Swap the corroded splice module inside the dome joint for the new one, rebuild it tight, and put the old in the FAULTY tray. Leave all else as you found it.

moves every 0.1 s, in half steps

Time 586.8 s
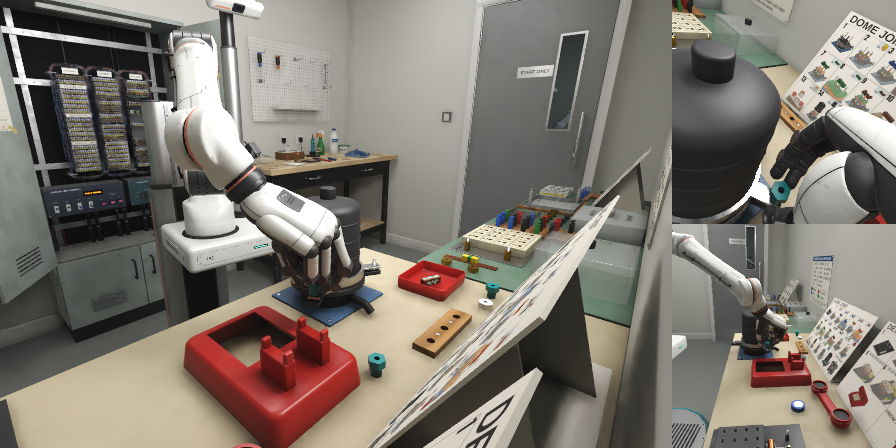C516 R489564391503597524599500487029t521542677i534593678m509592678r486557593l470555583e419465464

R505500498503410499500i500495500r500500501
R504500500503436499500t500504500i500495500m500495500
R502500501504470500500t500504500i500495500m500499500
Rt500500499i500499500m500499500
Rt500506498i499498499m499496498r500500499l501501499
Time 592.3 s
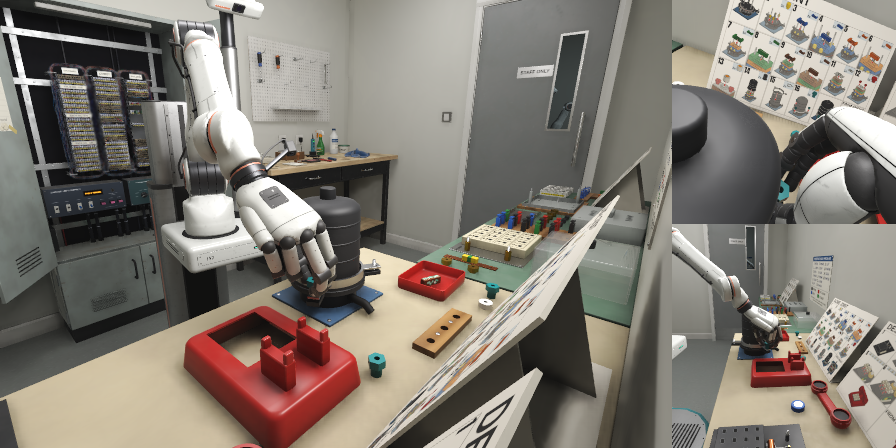C516 R489564391520597516565500424023t521545677i534589678m509589678r486557585l469558576e413454485

R501500498501442498500
R502498496501436498500r500500502l500499502
R502498496501424498500r500501504l501498504
R505498496501412498500t501502500i499498500m500498500r500500508l501498508
R505500496503410499500t501505500i499494500m500494500
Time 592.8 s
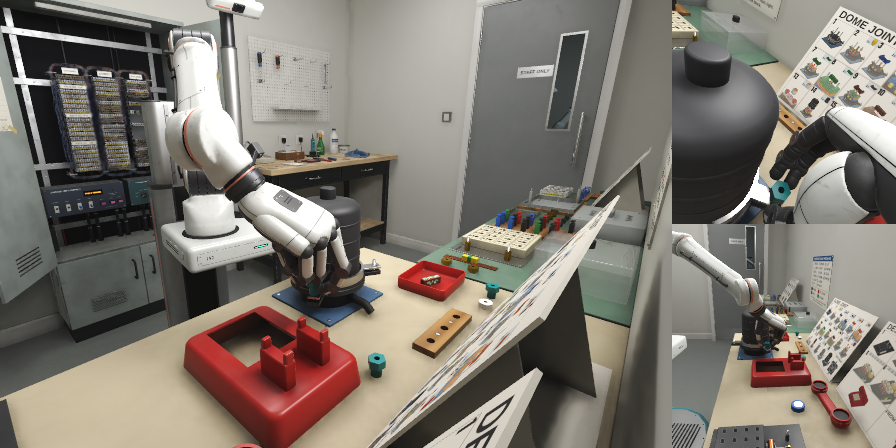C516 R489564391507597524596500471029t521542677i534592678m509592678r486557588l469556579e418463466

R505500498503410499500
R504500500503422499500t500504500i500494500m500494500
R502498501503456499500t500504500i500499499m500499499
R499498502t500503499i500497499m500498499l500500499
Rt500509497i499495498m500496498r500501496l500500497
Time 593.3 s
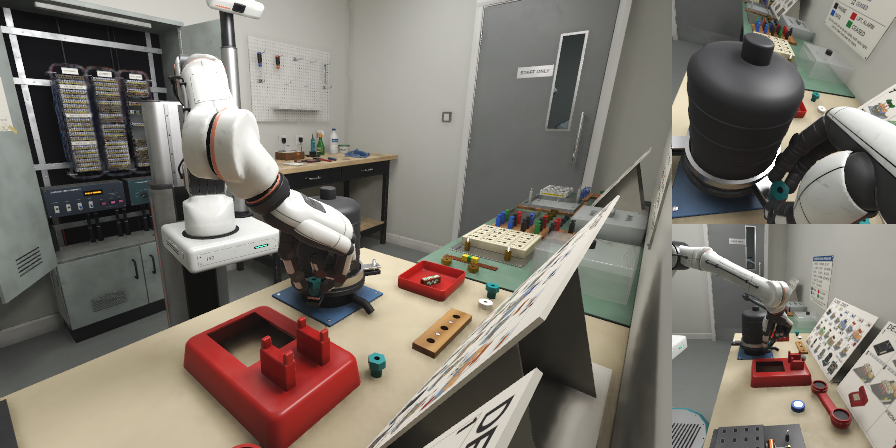C516 R490564390492597524595500533019t522547677i534588678m509587678r486557594l470556584e426477452

R498498504502512501500t500509497i499493498m500494498r500500496l501500496
R496498503502546501500t501510497i499493498r500500496l501501496
R492496502500576500500t502512496m500494497r500500496l501501496
R491496504498588499500t502513496i499494498r500500496
R492496507497592501500r500501496l500501497
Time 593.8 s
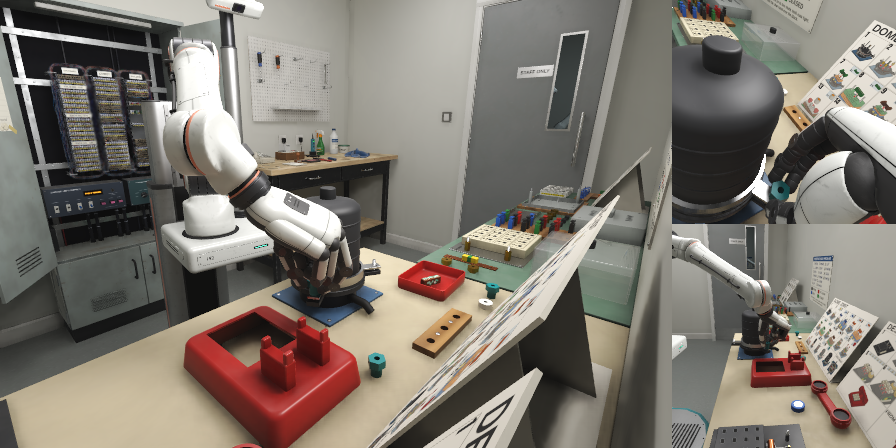C516 R489565391504596526599500486016t521548676i534586678m509586677r486557587l470557578e419466463

R492496507497588501500r499501496l500501497
R492496507497578501500t503512497m500493498r499501496l500501497
R494496506497570501500
R494496506497564501500t503509498i499495499m500494498r500501498l500500498
R497496505497540501500t500503499i500498499m500498499r500500501l501500500
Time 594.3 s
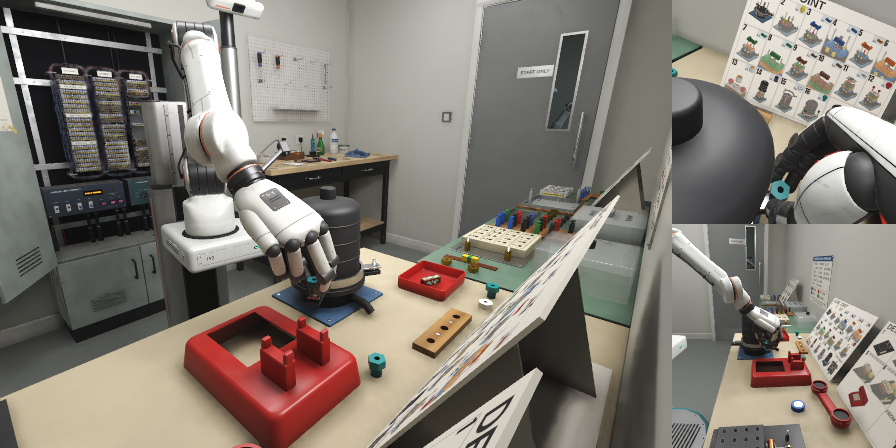C516 R489564391520596518566500424016t521549676i534586678m509586678r486558582l469558575e413454484

Rt499500500i500501500m500501500l500500501
R499498502499502502500t499499500m500501500
R497498501499498502500t500498500i500502500m500502500l500500501
R500498500500476500500t500498500i500502500m500502500
R501498498500452500500t500497500i500503500m500503500
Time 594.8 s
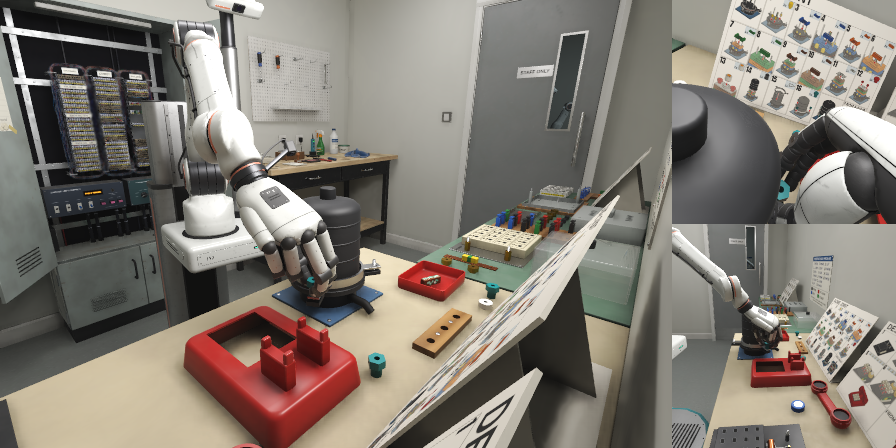C516 R489564391519597517566500425022t520546676i535589678m509589678r486558584l469558576e413454484

R502498496501442498500m500503500
R502498496501434498500m500502499
R504498497501422498500t501498500r500499503l501499503
R504498497501412498500t501501501i499497500m500498500r500499510l501497509
R504500497503410499500t501504501i499495500m500496501
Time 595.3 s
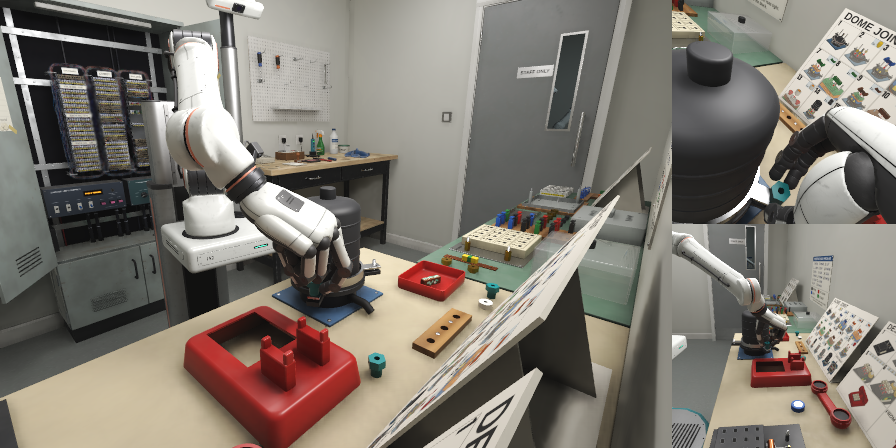C516 R489564391504597524599500483027t521543676i534591678m509592677r486557588l470556579e419464465

R505500498503410499500i499495500
R504500500503426499500t500506500i500495500m500495500
R501500503504464500500t500503499i500499499m500499499
Rt500509497i499496498m499497498r500501498l500501498
Rt501514495i499494497m499495497r500500496l501501496
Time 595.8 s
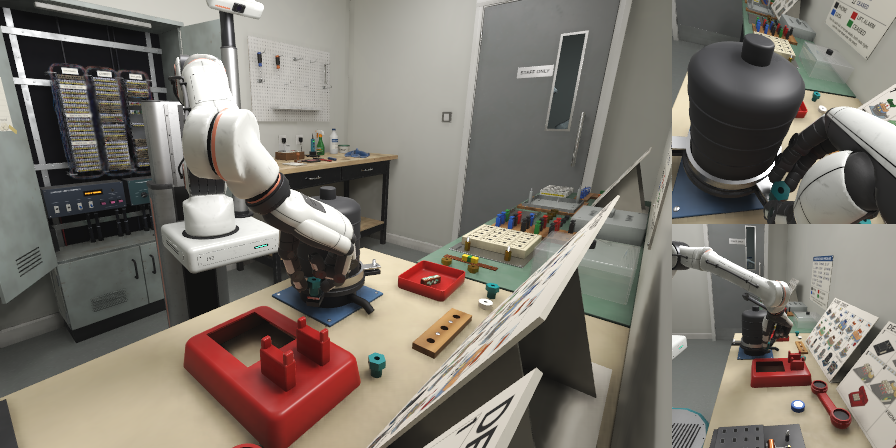C516 R490564391492597524595500533019t522547677i534587678m509588678r486557593l470555584e426478452

R497498501500518500500t500511497i499494499m500495499r500500496
R496498503500552500500m500496499r500500496l501501496
R494496503500580500500i499495499r500500496l501501496
R492498502498590499500t502513496m500495498r500501496
R492498502497590501500t503514496i499495498m500493497r500501496l500501497
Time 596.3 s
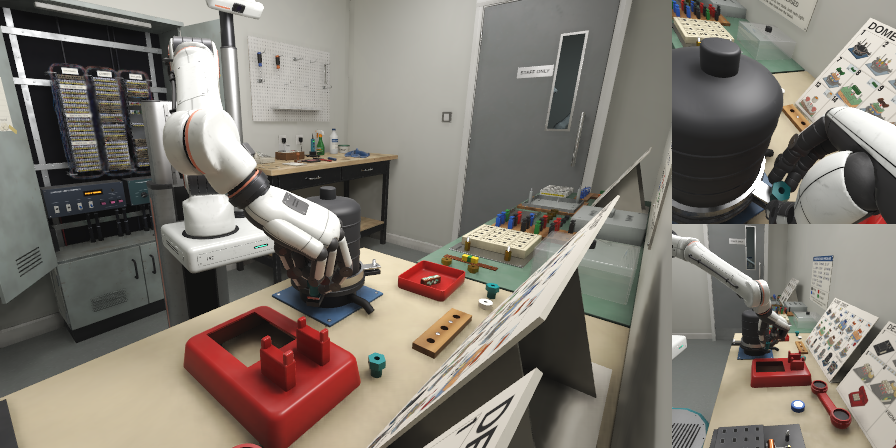C516 R489564391504596527598500483018t520548677i534585678m509588678r486557586l470557578e419465464

R493498505497588501500t503515495i499494498r500501496l500501497
R494498506496576500500t502514496r499501496l500501497
R494498506496570500500r499501496l500501497
R495498504497558501500t501509498i499496499m500495499r500501499l500500499
R496496503496532503500t500502500i500499500m500499500r501500501l500500501
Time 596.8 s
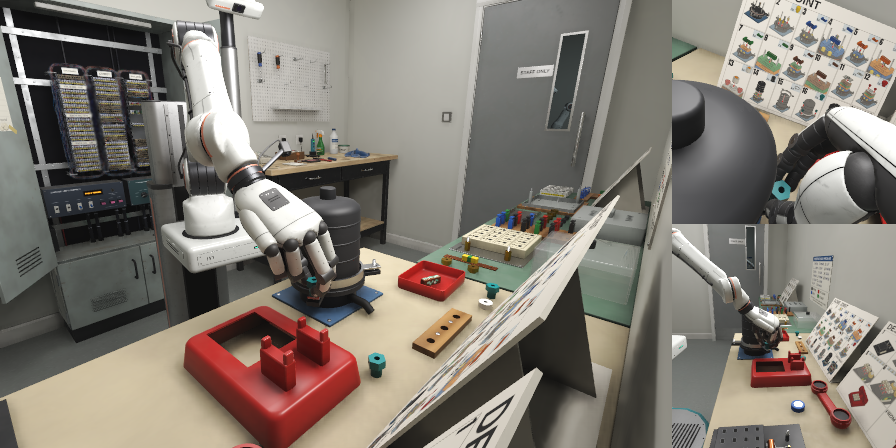C516 R489564391521596518564500423017t521548676i534586678m509588678r486558581l469559574e413454485

Rt500499500i500501500m500501500r501499502
R497498501499500502500t500499500i500501500r500499502
R497498501500492500500t500498499i500502499m500502499
R498498499500470500500t500498500i500502500m500502500
R501498498500450500500t500496500i500504500m500504500
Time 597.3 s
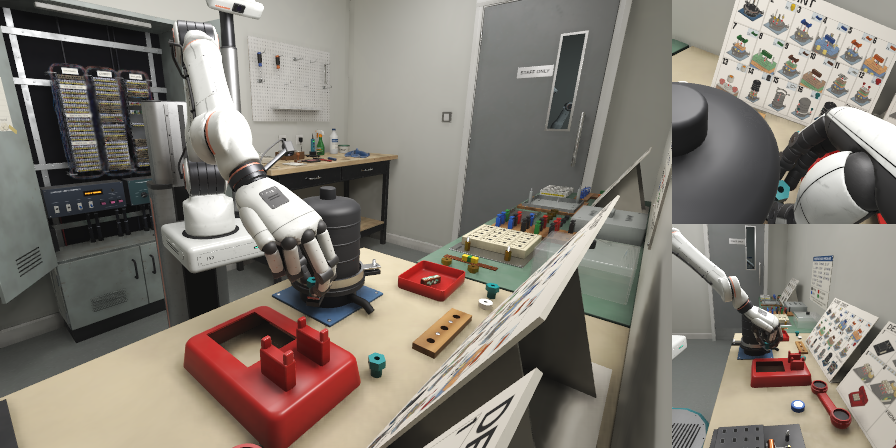C516 R489564391519597517568500427023t520545676i534589678m509591678r486558583l469558575e413454484

R502500496500440500500t500497500i499503500m500502500
R504500497501432498500t500497500m499500500r500500501l501499501
R504498497501420498500t501498500m500499500r500499503l501497504
R504498497503410499500t501503500i500497500m500497500r499500510l501497509
R505500498503408499500t501505500i500496500m500495500
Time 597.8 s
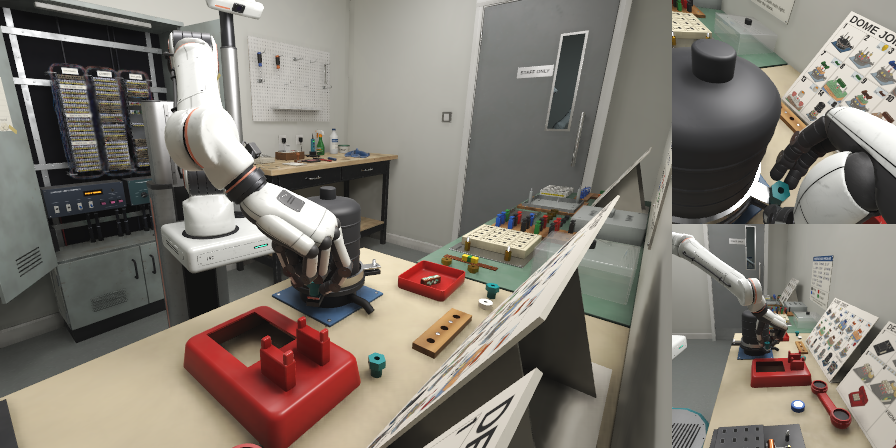C516 R489564391503597524599500487028t521542676i533591678m509592678r486557588l470555580e419465464

R505500498503412499500i500496500
R504498502504436500500t500504500i500496500m500495500r500500502
R501500503504468500500t500504500i500501500m500495500
Rt500499500i500499500m501500500
Rt500504499i500497499m500498499r500500499l500501499
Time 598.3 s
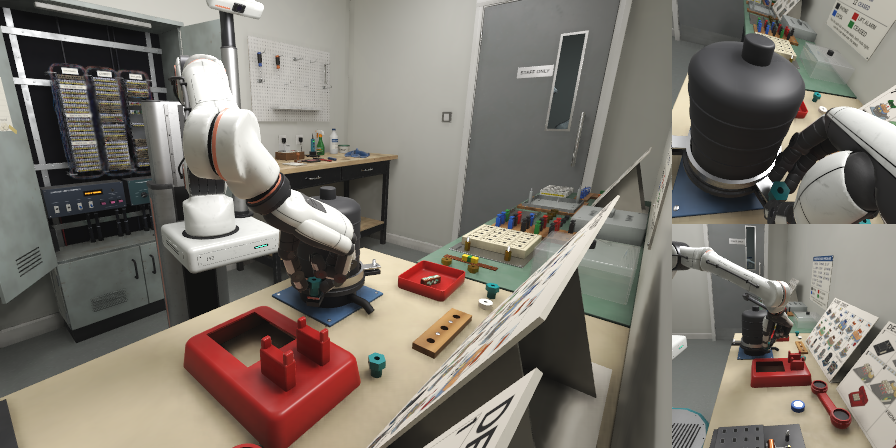C516 R490564391492597524594500533020t522547677i534589678m509587678r486557594l470555584e426478452

Rt501510496i499494498m500495497r500500496l501501497
Rt501514496i499492498m499493497l501501496
Rr500500496l501501496
R496498503500522500500r500500496l501501496
R495498502500556500500r500500496
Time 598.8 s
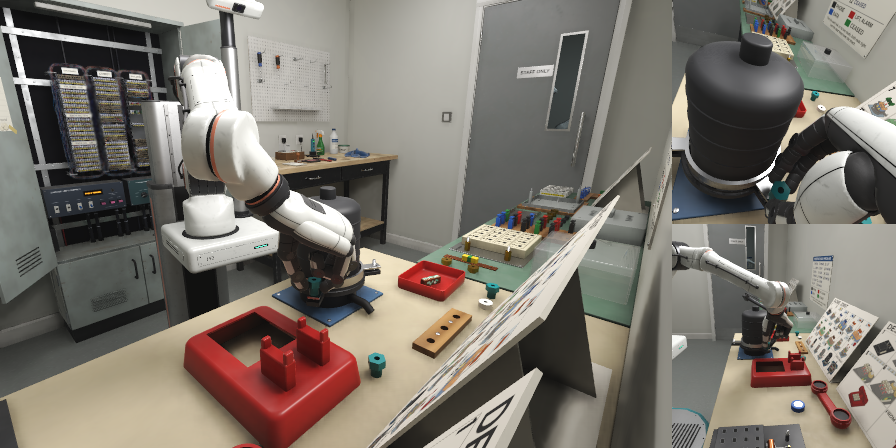C516 R490565391493597525596500527016t521548676i534586678m509586677r486557588l470557579e425476453

R492496502500580500500r500501496l500501497
R491498504497590501500r500501496l500501497
R493498505497592501500
R492498507497586501500r500501496l500501497
R493498508497578501500
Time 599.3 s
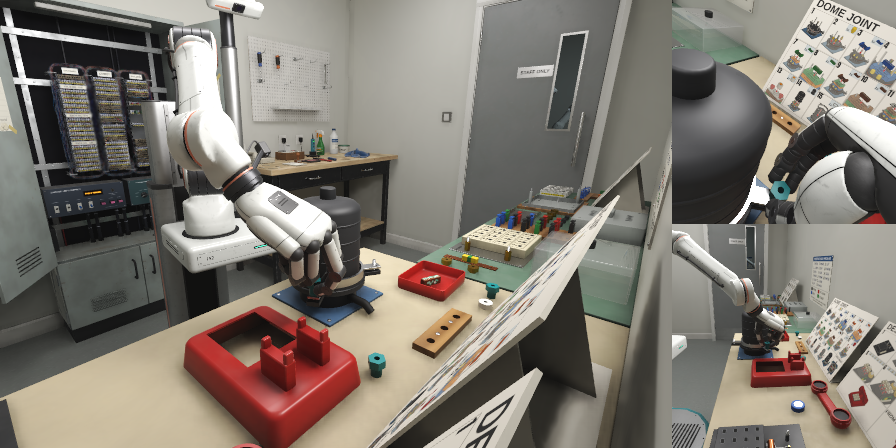C516 R489564391511596525591501458016t521548676i534586678m509586677r486558583l470558575e416458474

R494498506497570501500
R494498506497558501500t501507498i499496499m500496499
R497498505497530501500t500501500i500499500m500499500r500500501l500500501
Rt500499500i500501500m500501500
Rt500498500i500501500m500501500
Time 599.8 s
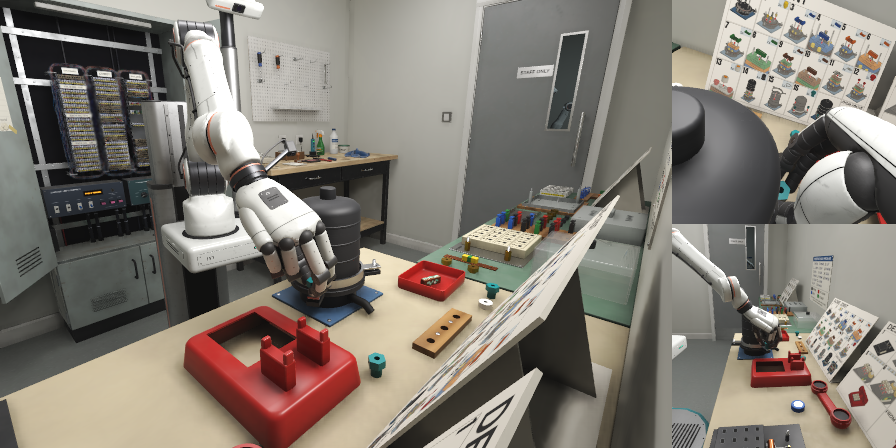C516 R489564391521596516561500421019t521547676i534587678m509587678r486558582l469559574e413453486

R497498501499500502500t500498500i500502500m500502500
Rt500498500i500503500m500503500
Rt500497500i500504500m500504500
R499498502m500502500
Rt500497500i500501500r500499503l501498503
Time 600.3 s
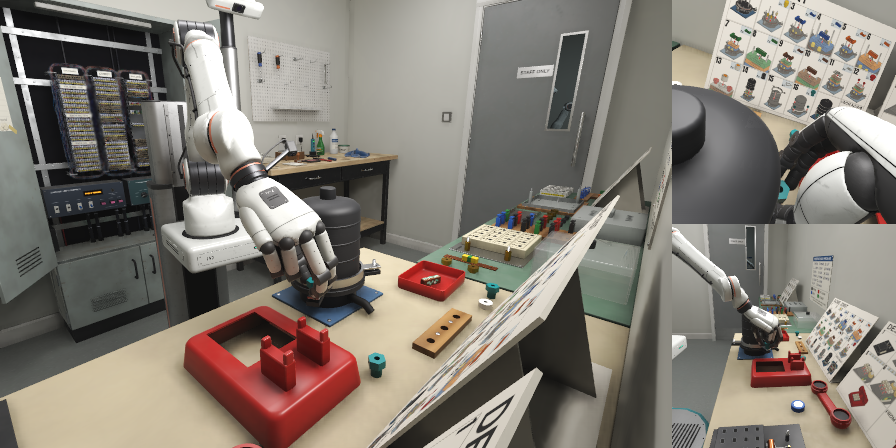C516 R489564391521597516561500421027t521544676i534592678m509592678r486558582l469559574e413453486

Ri499500500r500499506l501498505
Rm500501500r500499505l500500505
Rt501499500l500500504
R499498502500490500500r500500503
R500498500500466500500l500500502
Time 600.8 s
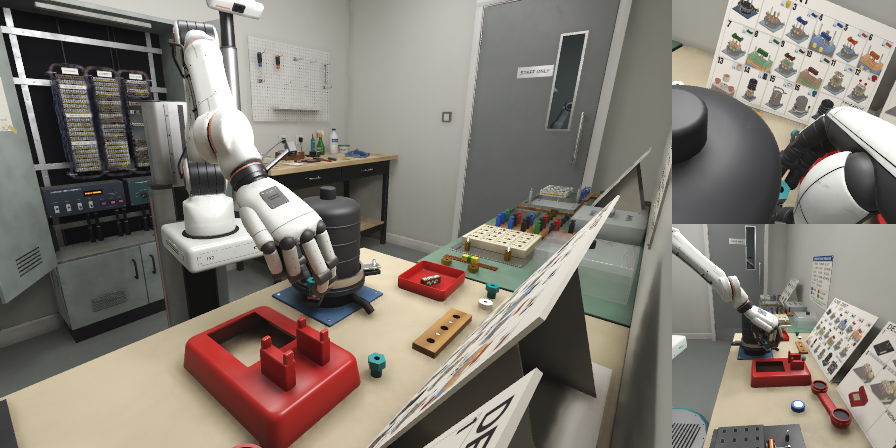C516 R489564391520597516562500421029t521542676i533592678m509592678r486557588l469557580e413453485

R502498496500444500500r500500503l500500502
R501498494501434498500r499500503
R503500495501424498500r499500503
R504500497501414498500l501499501
R505500498503410499500t500504501i500494500m500495500l501498502
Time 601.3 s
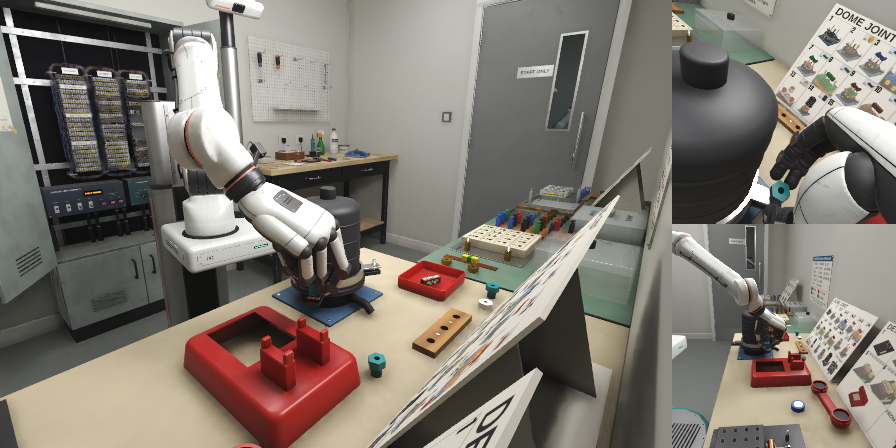C516 R489564391506597524597500476029t522542676i533592678m509592678r486557593l469557583e418463467

R505498498503410499500r500500501
R504500500503418499500t500504500i500494499m500495500
R502500501503450499500t500506500i500493500m500495500
Rt500501500i500497500m501500500
Rt500506498i499497499m500498499r500500499l500500499
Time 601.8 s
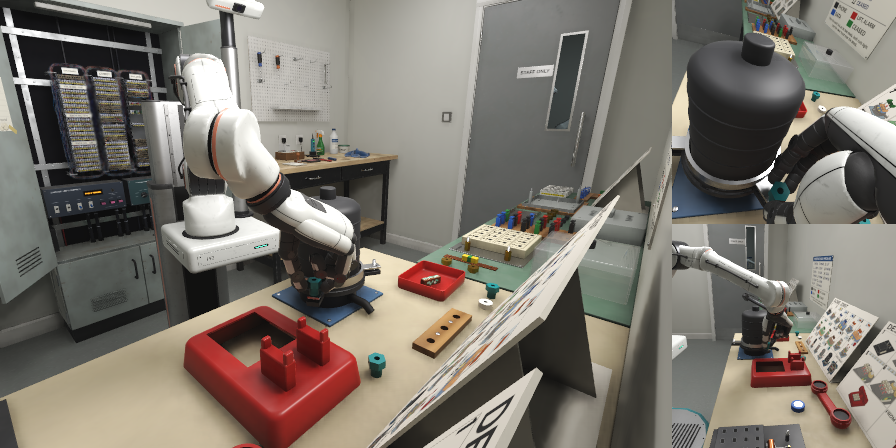C516 R490564391492597523595500533019t522545678i534586679m509587679r486557594l470555585e426477452

R497498501502508501500t500512496i499495497m500496497r500500496l501501496
R495498502502538501500t501516495i499493497m499493497
R492496502500570500500r500500496l501501496
R492496502498586499500i499493498m500493498r500500496l501501496
R491496504498592499500m500492497r500500496
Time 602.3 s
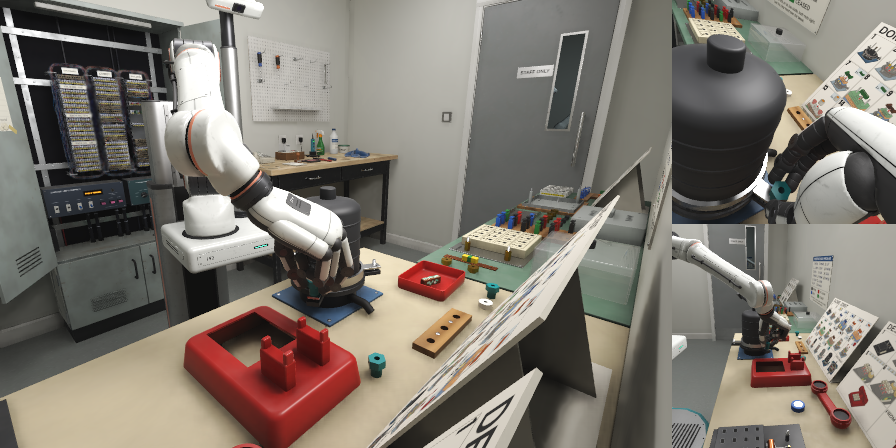C516 R489565391500596527600500498017t521548676i534585678m508587678r486557589l470557580e420466462

R493496505498590499500i498493498r500501496l500501497
R493496505497580501500r500501496l500501497
R494496506496572503500
R494498506496566503500t503511497i499494498m500493497r500501497l500501498
R495496504497544501500t501505499i500497499m500497499r499500500l501500500
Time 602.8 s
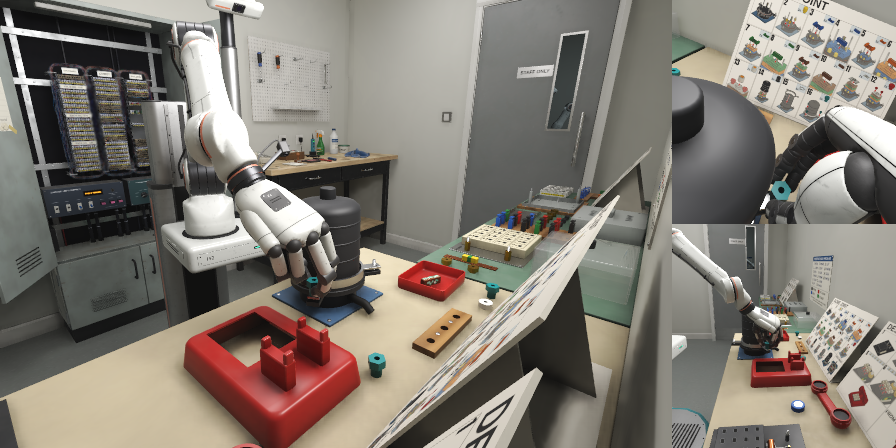C516 R489565391519596520571501429017t521548676i534585678m509588678r486557583l470558575e414454484

R496496503497516501500t499500500i500501500m500501500r500500502l500499502
Rt500499500l500499502
Rt500498500i500502500m500502500
R497498501500482500500t500498500i500502500m500502500
R500498500500456500500t500496500i500504500m500504500
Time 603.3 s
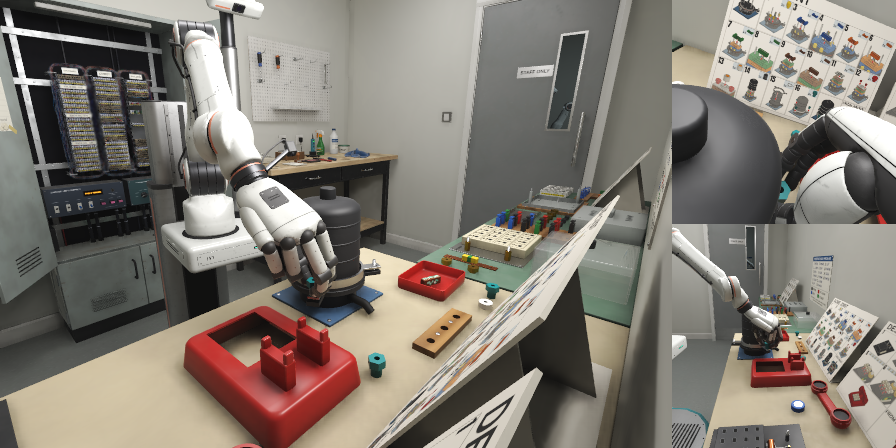C516 R489564391520597517565500424023t521545676i534589678m509591678r486557585l469558577e413454485

R502500496500442500500
R503498495501434498500m500501500
R504498497501424498500i500501500r500500503l500500502
R504498497501414498500t501501500i500498500m500498500r500500509l501498508
R504500497503408499500t501505500i500494500m500494500
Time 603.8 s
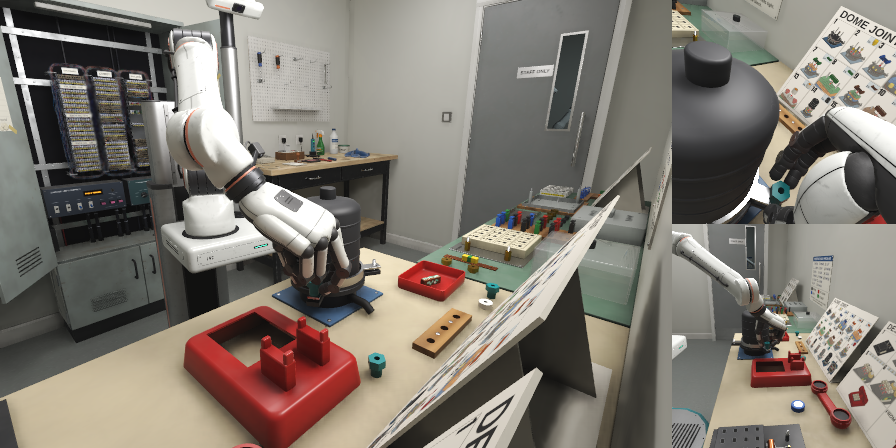C516 R489564391505597524598500480028t521542676i534591678m509592678r486557589l469557580e418463466

R505500498503410499500
R504500500503422499500t500504500i499493500m500494500
R501500503504456500500t500499500i499498499m500494499
R499500502t500501500i499497499m500499500
Rt500507498i499495498m500498499r500500498l500500499
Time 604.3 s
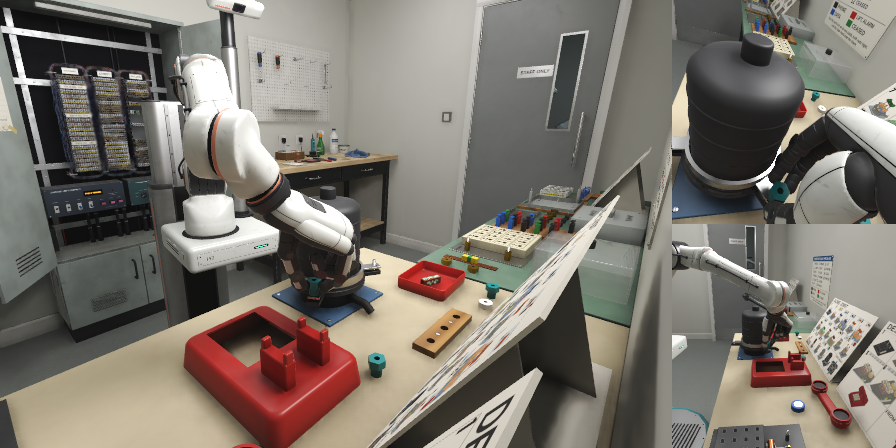C516 R490564391492597524595500532019t522545677i534587679m509586678r486557594l470556585e426478452

R496498503502512501500t501512497i499491498m500495498r500500496l501500496
R494498503500544500500t501515496i499490497m499493497r500500496
R492498502500574500500t502514496r500500496l501501496
R489498503500590500500r500500496l501501496
R491498504498594499500r500500496
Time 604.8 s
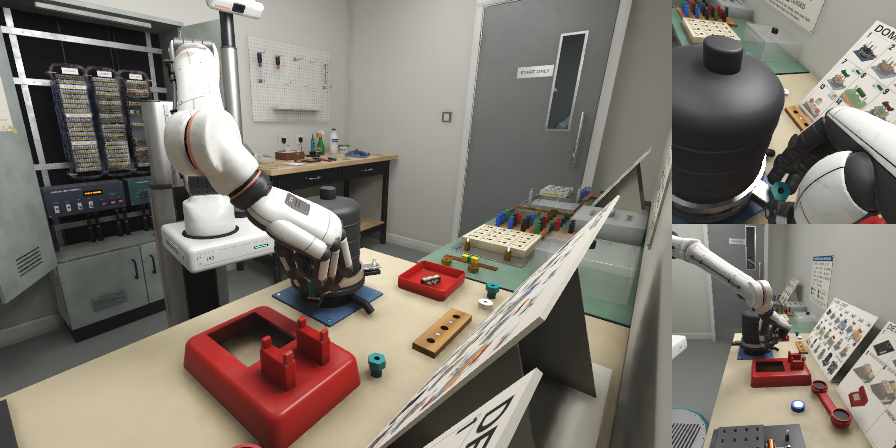C516 R490565391503596527599500486016t521548676i534585678m508585678r486557588l470556579e419466463

R492498507497590501500r500501496l500501497
R492498507497578501500r499501496l500501497
R493498508497572501500
R494498506497564501500t502509497i498494498m500495498r500500498l500500498
R495498504497540501500t500503499i499498499m500498499r500500501l500500501
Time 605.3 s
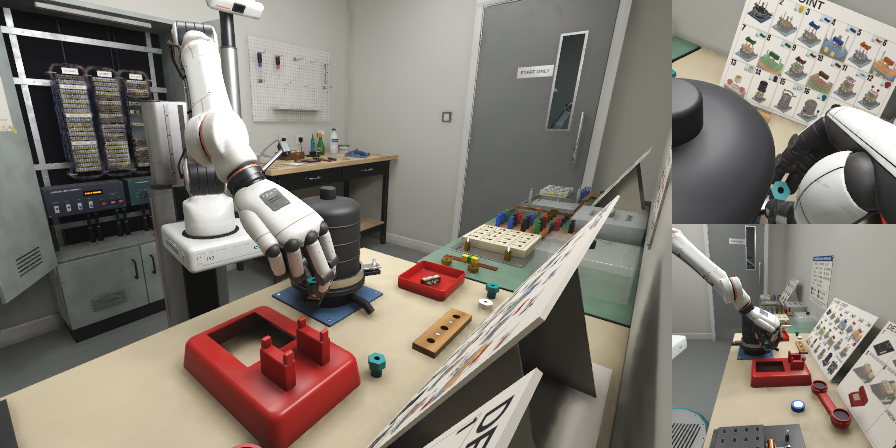C516 R489564391521596518565500424016t521548676i534585678m508585678r486558583l470558575e413454484

Rt500499500i500501500m500501500
R496498503499502502500t500499500m500501500r500500502
R496498503499496502500t500498500i500501500m500502500
R500498500499476502500t500498500i500502500m500502500
R501500498500452500500t500495500i500505499m500505499r500500502l501499501
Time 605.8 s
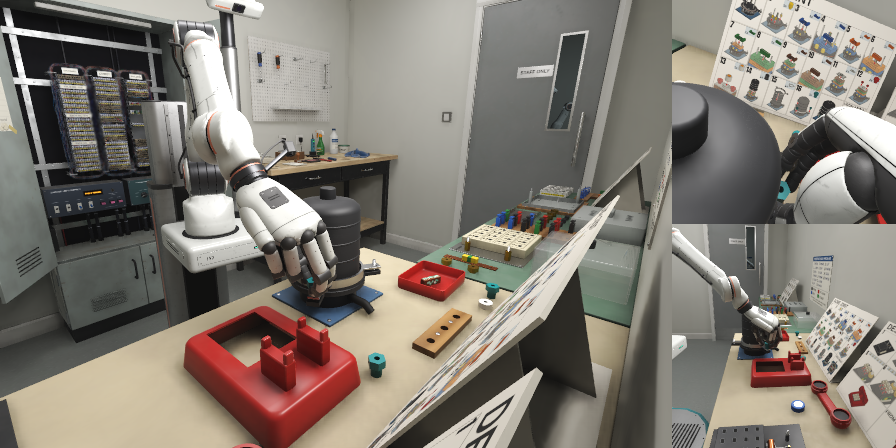C516 R489564391519597517566500425022t521545676i535589679m508588678r486558585l469558576e413454484

R502500496501440498500i499505499m500505500r500500503l500499502
R502498496501434498500i499503500m501505500r500499506l500500504
R504496497501422498500m501501500r500500506l500500504
R504498497503412499500t500502500i500499500m501498500r499500506l501499506
R505500498503410499500t500504501i500494500m500496501
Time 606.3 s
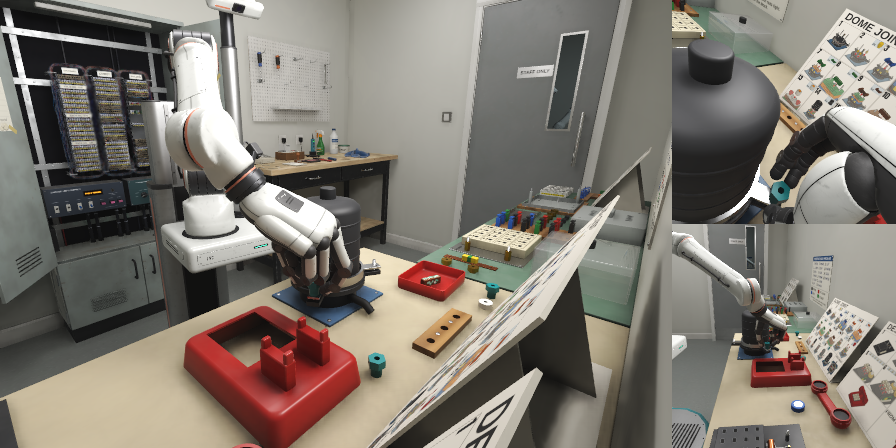C516 R489564391506597524597500475030t521542676i534593678m509593678r486557591l469557581e419464465

R505500498503410499500m500496501
R504498500503428499500t500504500i500495500m500495500
R502500501504464500500t500505500i500494500m500494500
Rt500501500i500499500m500494500
Rt500505499i499497499m500498499r500500499
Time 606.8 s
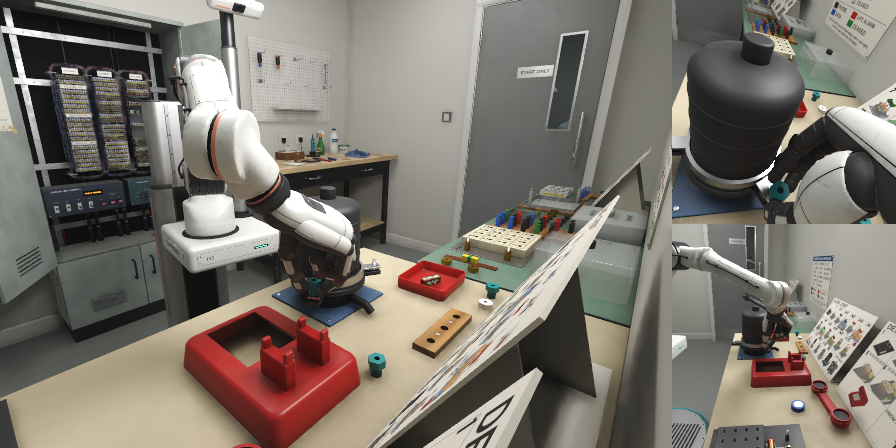C516 R490564390492597524595500533020t521546677i534587679m509587679r486557594l470556584e426478452

R496500503502518501500t501510497i498495498m499496497r500500496l500500497
R494500503500552500500t501516495i498492497m499493496l501500496
R492498502500578500500r500500496l501501496
R491496504498592499500t502515495i499492497m500492497r500500496l501501496
R493496505497594501500i499492498r500500496
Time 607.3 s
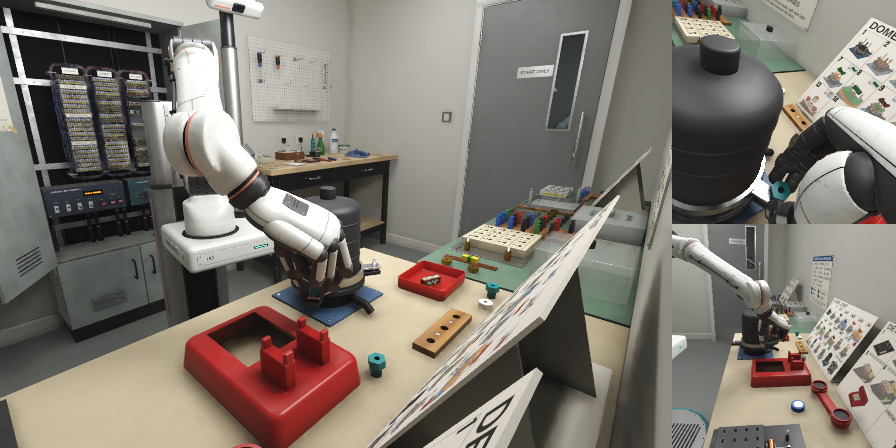C516 R489565391502596527600500492017t521548676i533586678m508587678r486557590l470557580e419465464

R493496505497588501500r500501496l500501497
R493496505497578501500r500501496l500501497
R494498506497570501500
R494498506497560501500t502509498i499495499m500494498
R495496504497532501500t500502500i500499500m500499500r500500501l500500501
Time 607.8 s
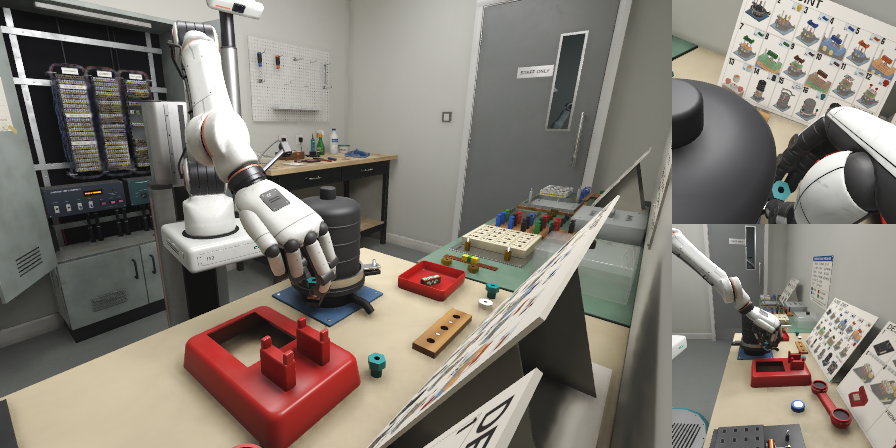C516 R489565391520596518564500424018t521548676i534586678m509587678r486558584l469558576e413454484

Rt500499500i500501500m500501500r500500502
R497498501499502502500t500499500i500501500m500501500
R499498502499496502500t500498499i500502499m500502499
R500498500500472500500t500498500i500502500m500502500
R501498498500450500500t500496500i500504500m500504500
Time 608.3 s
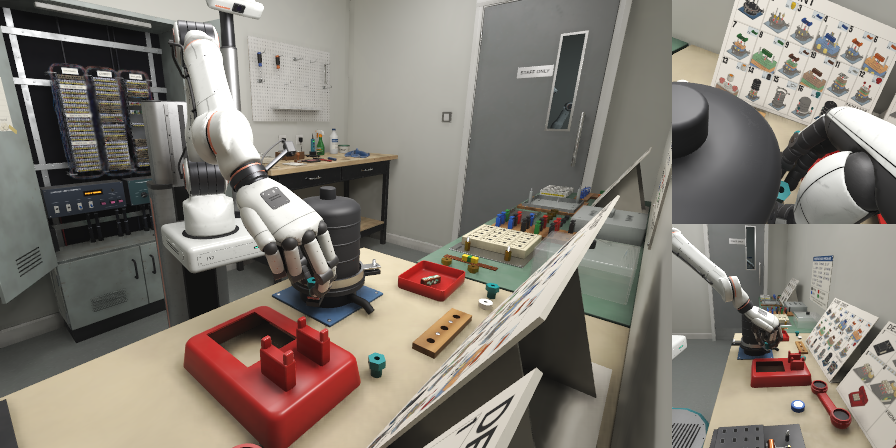C516 R489564391519597518568500426023t521545676i534589678m509590678r486557586l469558577e414454484

R502498496501440498500t500497500m500503500
R502498496501430498500i500503500m500501500r500500502l500499502
R504498497501418498500r500500503
R504500497501412498500t501503501i499494500m500496500r500500508l501498507
R505500498503408499500t501504501m500494500r500500506
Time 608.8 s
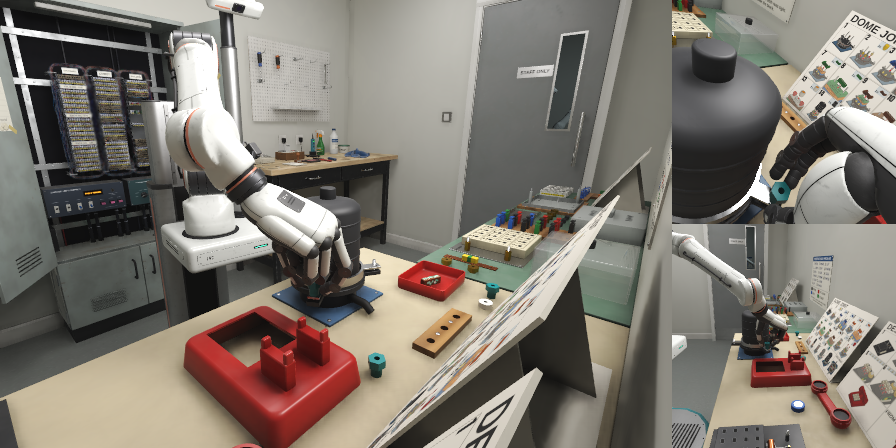C516 R489564391503597524599500487028t520542676i534592679m509592678r486557590l469557580e419465464

R505500498503410499500t501504500i500493499
R504498500503434499500t500506500i500498500m500494500
R499500502504470500500m500499500
Rt500503499i499496499m500498499
R499498502t501508497i499493497m500496497r500500497l500500498
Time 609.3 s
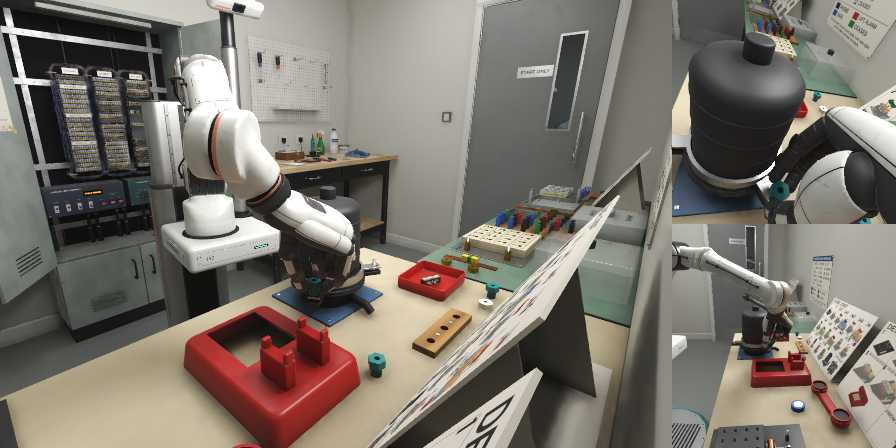C516 R490565391492597524594500533018t521547677i534588679m509587679r486557594l470556584e426478452

Rt501512495i499490496m499492496r500500496l501500496
Rt501513496i499491497r500500496l501501496
Rt501509498i499494499m500495499r500500496l501501496
Rr500500496l501501497
Rr500501496l501501497
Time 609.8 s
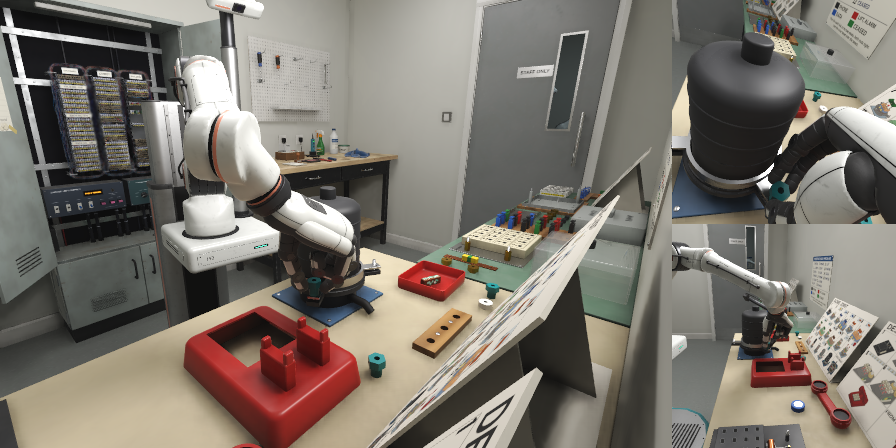C516 R490565391491597524594500533017t521548676i534585678m509586678r486557587l470557579e426478451

R497496501m500495498r500501496l500501497
hold
Rr499501496l500501497
Rt501510497i498494498r499501496l500501497
Rt501512496i498493497m500494497
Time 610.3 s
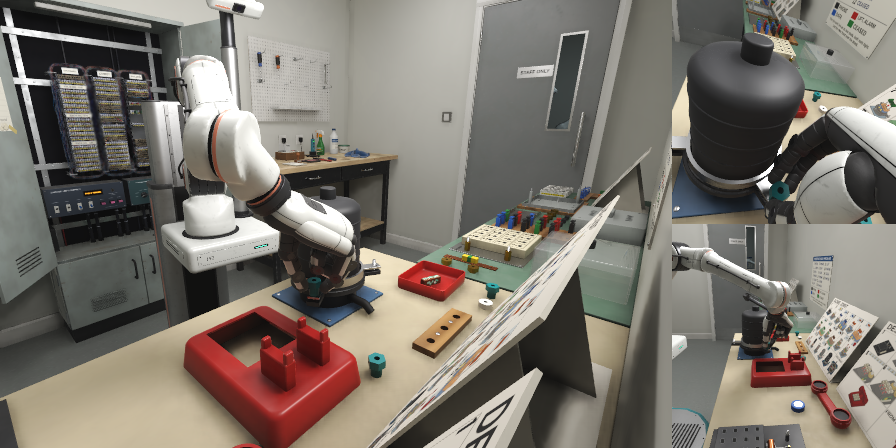C516 R490565391491597525594500533017t521548676i534586678m509586678r486559582l470559574e426478451

R497496501500508500500t502513496i498492497m500493497r500502498l500501498
R495496502500538500500t501511497i499493498m500494498
R492496502500568500500t502512496m500494497r500502499
R491496504498584499500t502513496i499492498m500493497
R491496504497592501500
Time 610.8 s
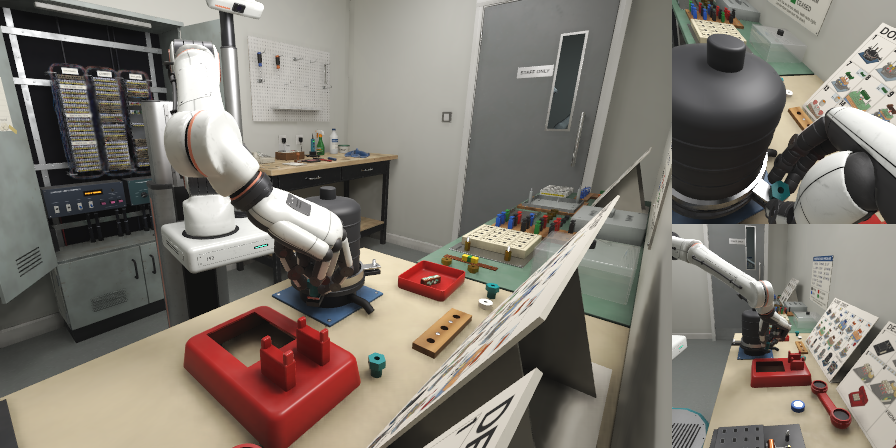C516 R489565391502596527600500490016t521548676i534585678m509586678r486561580l469560572e420467462

R493496505497590501500
R492496507497584501500
R492496507497574501500
R494496506497566501500t502511497i498493498m499494498
R495496504497544501500t501504499i499497499m500497499
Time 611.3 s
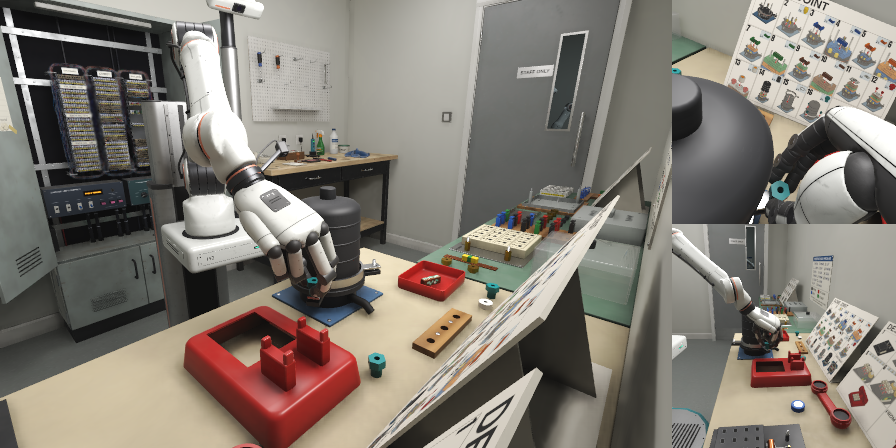C516 R489565391520596519567500426016t521548676i535585678m509586678r486561580l469560572e414454483

R496496503497518501500t500499500i500501500m500501500
hold
Rt500498500i500502500m500502500
Rt500498500i500502500m500502500
Rt500496500i500504500m500504500r500500501l500500501
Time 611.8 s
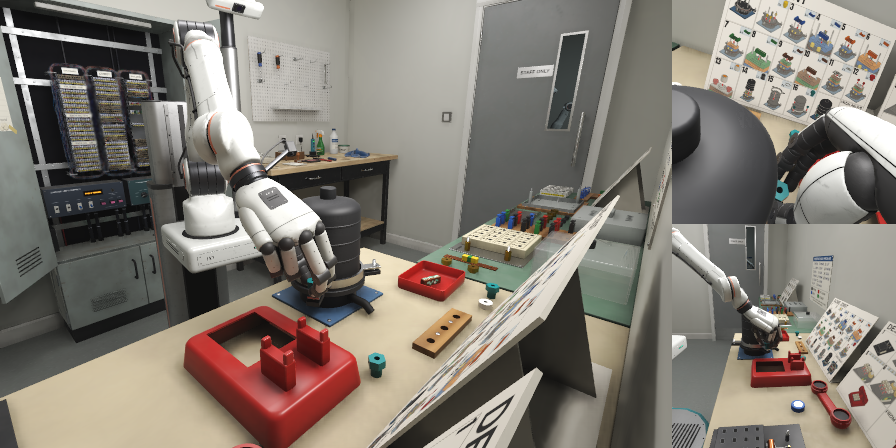C516 R489564391521596516561500421022t521546676i535589679m509589678r486561580l469560572e413453486

Rt500496500i499505499r500497504l500499502
Rr500497509l501497507
Ri499501500r500500506l502495507
Rt501499500r500499504l501498507
Ri500499500r500500503l500500504
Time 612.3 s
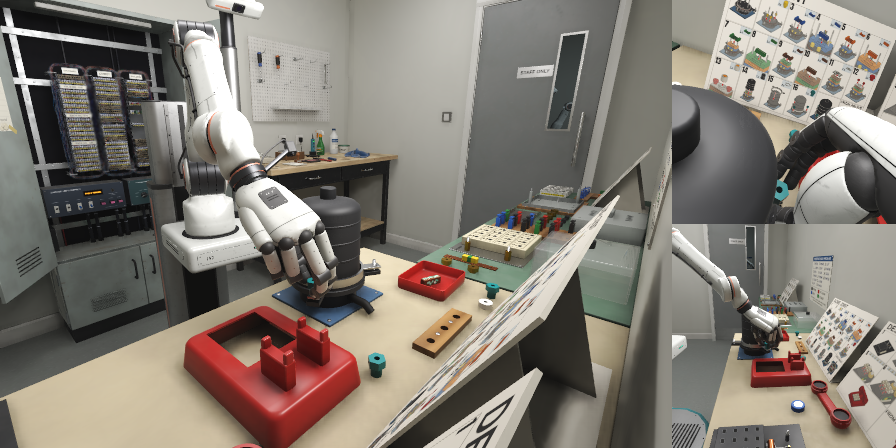C516 R489564391521596516561500421029t521542676i534593678m509592678r486559588l470555580e413453486

Rl500501504
R499498502r500500503
Rr500500503
Rr500500503l501499501
Rr500499502
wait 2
R497500501
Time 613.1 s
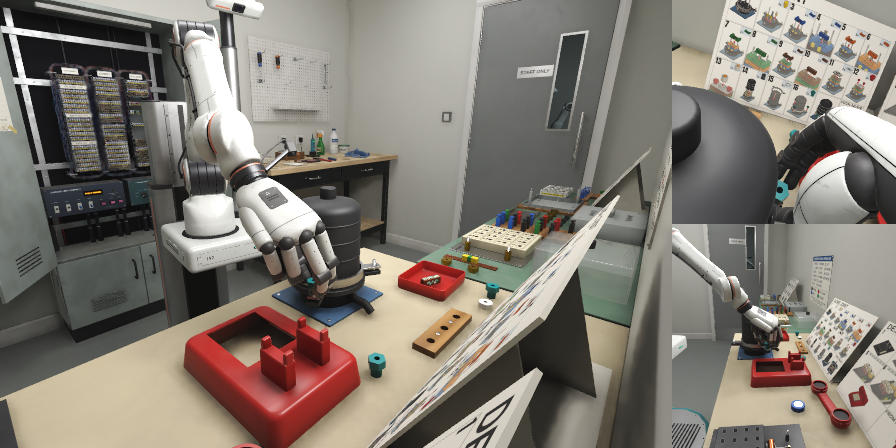C516 R489564391521596516561500421029t522541676i534592678m509592678r486557593l470555584e413453486

hold
hold
R499498502
R499490502
R499472502
R505456496498500504500t500495501i500504500m500504500
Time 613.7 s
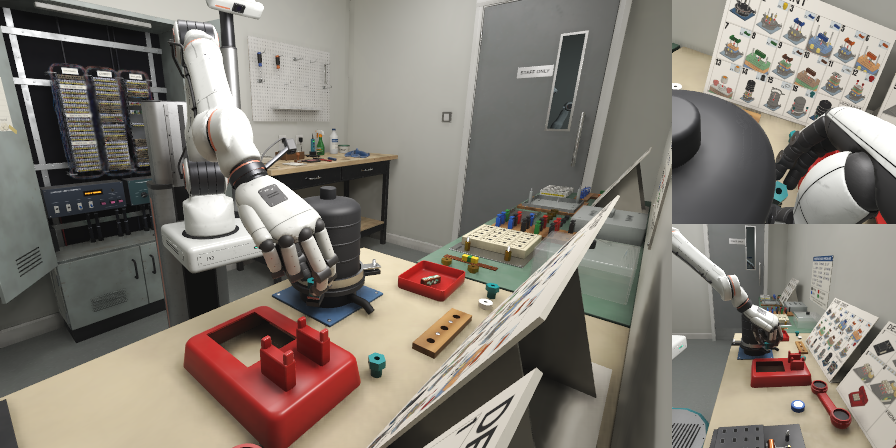C516 R489562391521596516561500421029t522541676i534592678m509592678r486557593l470555584e413453487

R518454480496500507500
R536464458494500515500t500496500
R555484437490500522500
R570500422486498529500
R575516416484498534500
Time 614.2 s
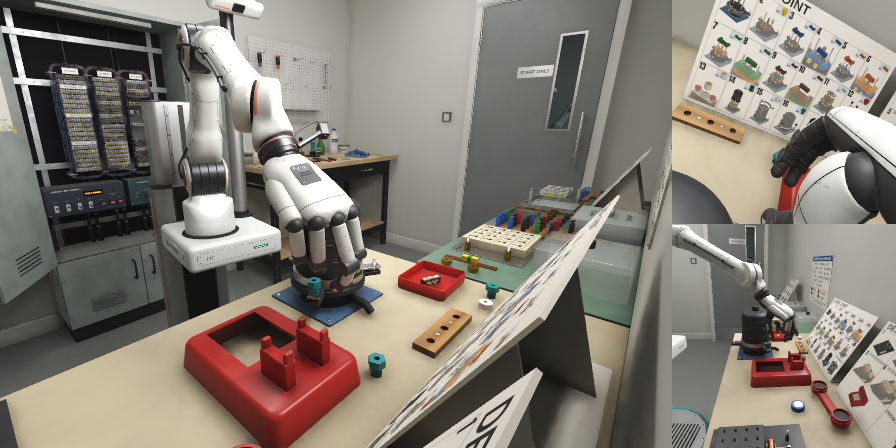C516 R500555378504599510561505421038t521537676i534596678m509596678r486557593l470555584e421458478

R574528417481498535500
R571544425480496532500
R559556437483496527500
R538562459487498520500
R520558479491498513500
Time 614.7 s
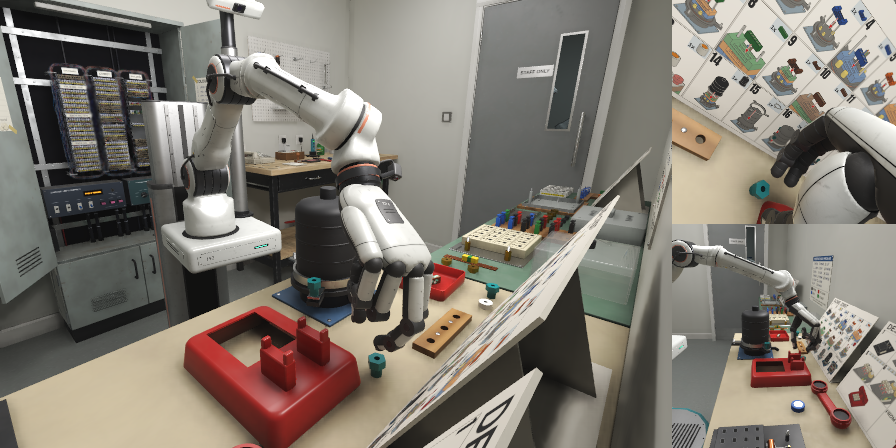C516 R514566360478598498560512421038t521537676i534596678m509596678r486557593l470555584e442477462

R507534492493498505500
R501512498
R497498501
R496498503500500500500
R497498501
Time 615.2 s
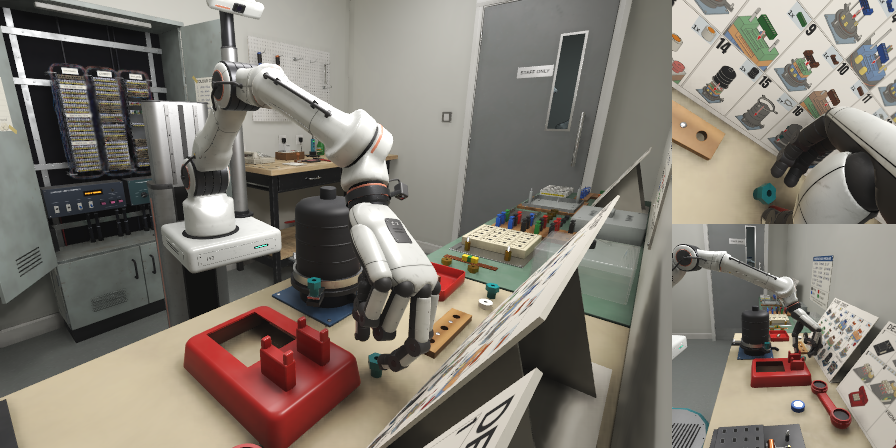C516 R515572358474596495560512421038t521537676i534596678m509596678r486557593l470555584e444479461

hold
hold
hold
R498514504
R498528504
R499532502
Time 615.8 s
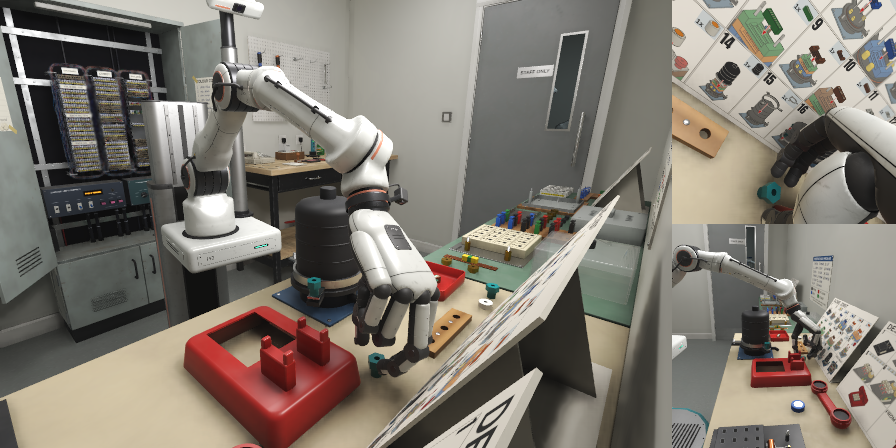C516 R515575358474596495560512421038t521537676i534596678m509596678r486557593l470555584e444480460

R497522501t500503500i500497500m500496500
R496512503t500505500i500495500m500494500
R497504501t500505500i500495500
Rt500504500i500495500m500494500
Rt500504500i500495500m500494500
